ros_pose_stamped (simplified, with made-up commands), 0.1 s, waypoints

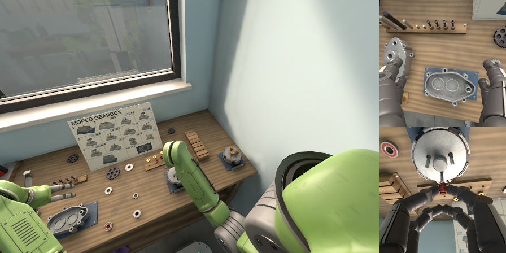R 490 -117 124, 42 -5 -91, 12 99 0, 8, tips 18 -12 146, 18 13 146, -18 6 144, -18 -7 144. L 512 393 165, 40 14 -91, 3 -99 -15, 126, tips 18 74 147, 18 -74 147, -18 -74 147, -18 74 147. Base. Camera 106 -32 776, 64 -28 -72, -41 -91 0
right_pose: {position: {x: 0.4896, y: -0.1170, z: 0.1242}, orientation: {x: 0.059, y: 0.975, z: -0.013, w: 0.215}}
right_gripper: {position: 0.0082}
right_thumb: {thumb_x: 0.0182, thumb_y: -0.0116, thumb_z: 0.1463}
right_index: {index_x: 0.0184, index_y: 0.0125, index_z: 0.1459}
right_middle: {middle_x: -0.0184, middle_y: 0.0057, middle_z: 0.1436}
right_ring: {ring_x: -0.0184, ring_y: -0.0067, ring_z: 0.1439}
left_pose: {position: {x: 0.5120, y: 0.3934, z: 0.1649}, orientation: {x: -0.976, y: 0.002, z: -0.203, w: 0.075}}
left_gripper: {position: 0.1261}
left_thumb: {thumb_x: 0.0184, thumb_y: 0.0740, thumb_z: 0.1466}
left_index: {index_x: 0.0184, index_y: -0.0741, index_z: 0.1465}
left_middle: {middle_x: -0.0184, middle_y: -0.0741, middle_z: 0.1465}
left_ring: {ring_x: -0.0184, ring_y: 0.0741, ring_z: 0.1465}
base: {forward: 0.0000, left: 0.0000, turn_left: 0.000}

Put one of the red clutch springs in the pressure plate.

right_pose: {position: {x: 0.4894, y: -0.1182, z: 0.1020}, orientation: {x: 0.062, y: 0.974, z: -0.014, w: 0.216}}
right_gripper: {position: 0.0000}
right_thumb: {thumb_x: 0.0182, thumb_y: -0.0029, thumb_z: 0.1428}
right_index: {index_x: 0.0184, index_y: 0.0005, index_z: 0.1410}
right_middle: {middle_x: -0.0184, middle_y: 0.0003, middle_z: 0.1413}
right_ring: {ring_x: -0.0184, ring_y: -0.0016, ring_z: 0.1410}
left_pose: {position: {x: 0.5117, y: 0.3930, z: 0.1653}, orientation: {x: -0.976, y: 0.002, z: -0.203, w: 0.075}}
base: {forward: -0.0001, left: -0.0001, turn_left: 0.000}
